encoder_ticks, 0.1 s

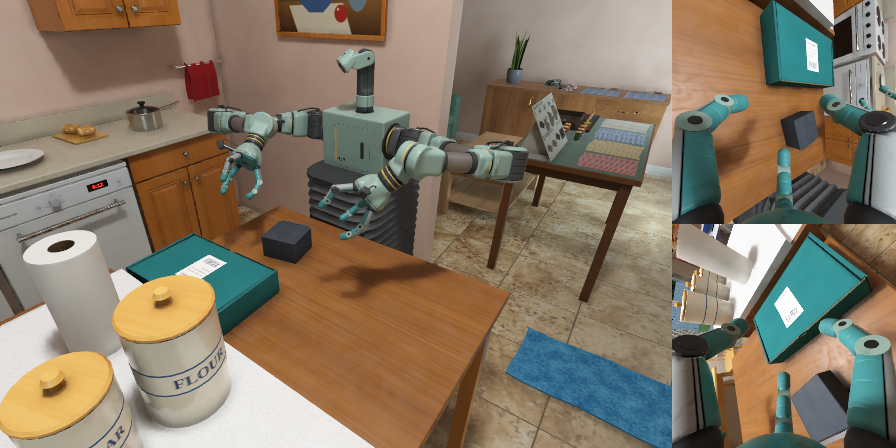R joints 98 38 -83 127 77 -95 -76, 565 -86 231, 80 24 -56, -53 -16 -83, 89, tips 0 -53 146, 45 26 147, -46 26 147. L joints 117 73 -104 109 -81 59 -33, 523 280 231, 49 -59 -64, 41 -49 77, 89, tips 0 53 147, 46 -26 147, -46 -26 147. Torso joints 255. Base. Camera 1188 832 710, -67 -56 -50, -64 77 -1
3166,2482,1109,3489,2930,965,1181,89,0,-53,146,45,26,147,-46,26,147,3384,2875,865,3292,1127,2716,1669,89,0,53,147,46,-26,147,-46,-26,147,255,0,0,2048

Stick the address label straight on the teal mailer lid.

done
